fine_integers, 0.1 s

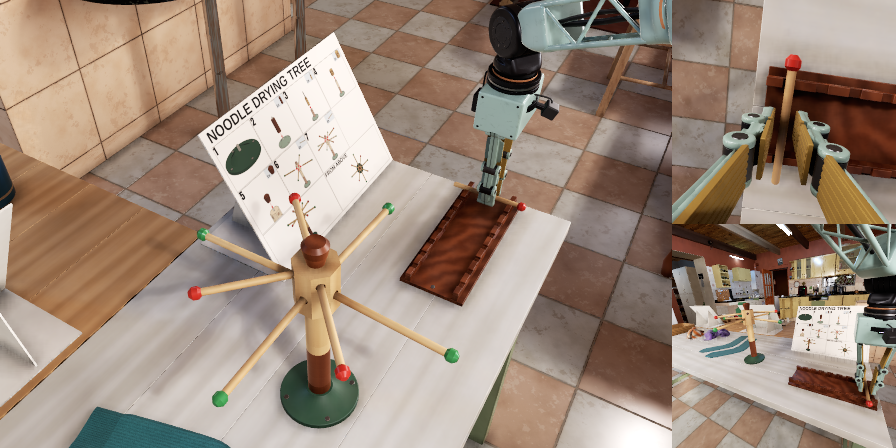R 901 -610 43, 0 0 -100, -1 100 0, 23. Camera 653 400 856, 38 -63 -67, -86 -51 0
90081,-60986,4314,92,-31408,-14,2323

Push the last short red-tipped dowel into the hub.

90097,-60997,4338,92,-31420,0,29
